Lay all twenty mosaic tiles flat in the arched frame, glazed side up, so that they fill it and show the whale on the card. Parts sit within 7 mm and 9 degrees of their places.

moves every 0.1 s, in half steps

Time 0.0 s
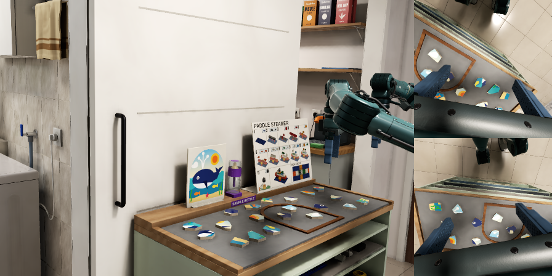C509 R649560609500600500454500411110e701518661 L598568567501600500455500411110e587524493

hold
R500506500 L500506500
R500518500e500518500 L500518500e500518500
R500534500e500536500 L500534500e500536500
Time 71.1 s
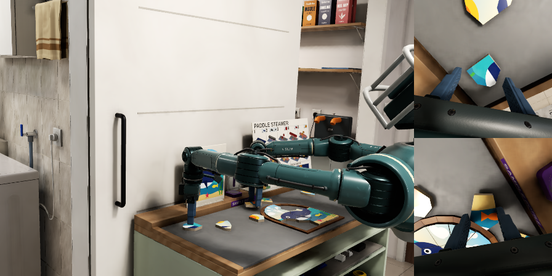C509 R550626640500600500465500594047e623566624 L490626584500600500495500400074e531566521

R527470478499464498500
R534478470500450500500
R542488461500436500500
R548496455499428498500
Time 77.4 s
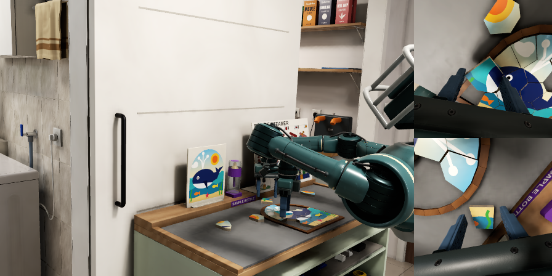C509 R564625659501600500400501504059e635566636 L572624599500600499530500595061e541548534

L536514507502462499500
L523512503500478500500
L510508501500490500500
L503502501
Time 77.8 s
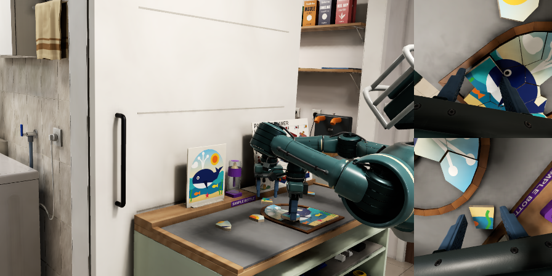C509 R564625659501600500400501504059e635566636 L578626600500600500511500599061e543548537

hold
hold
R501506502 L499506498
R501514502 L498514497
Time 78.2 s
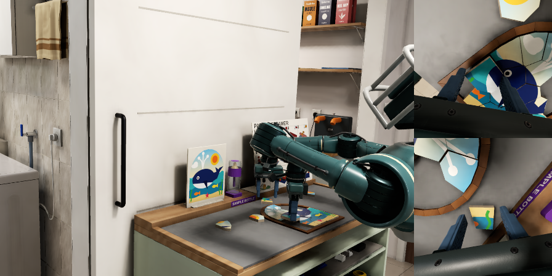C509 R564626659501600500400501504059e635566636 L578627599500600500511500599061e543548537

R500518500 L498518497
R500518500 L499514498
R500516500 L501508502
R500512500 L502504503
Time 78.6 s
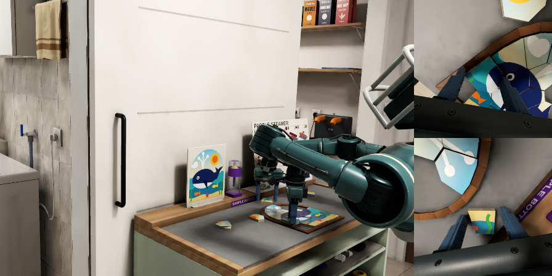C509 R564629659501600500400501504059e635568636 L578630599500600500511500599061e543549537

R500508500 L502504503
R500504500501500502482 L501504502500500500510
L501502502500500500505
hold
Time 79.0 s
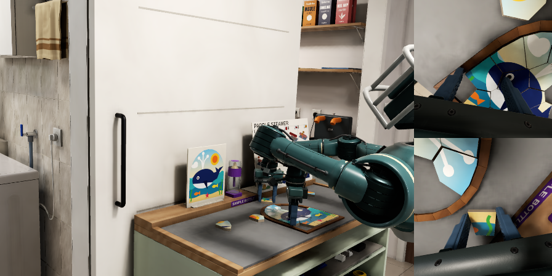C509 R564630659500600501400500504045e635568637 L578630600500600500511500599066e543550538

L500500500
R500498500
R500488500 L500492500
R502478499 L497482499
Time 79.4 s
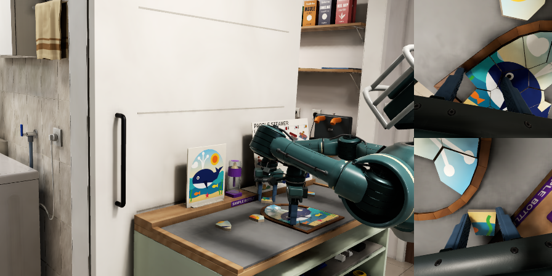C509 R564629659500600501400500504045e635568637 L578629600500600500511500599066e543550538

R514470497500496500500 L485472502
R532468491499490498500 L467468502
R553470484497480499500 L441472505
R571478472497472499500 L417482507
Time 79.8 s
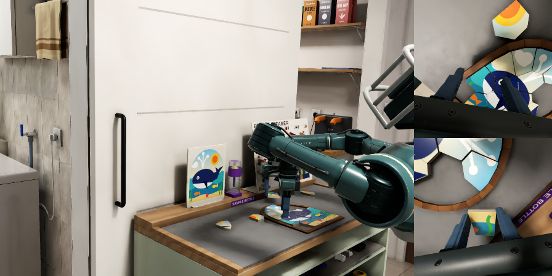C509 R572622657500600500400500493045e643564642 L569623601500600500511500599066e541548535

R584488453499466498500e592474542 L395490508
R586496432499462498500 L383498508
R575500413497460499500 L394502507
R559502401497460499500 L410502507
